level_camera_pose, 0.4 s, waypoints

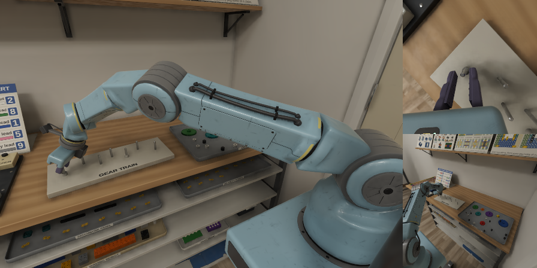R -437 399 555, -48 87 1, 1 0 100, 24. Camera 455, 1 45 89, 100 -1 0
R391600389452587501501500600024

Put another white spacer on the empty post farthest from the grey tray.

R408591397451587502504500600024
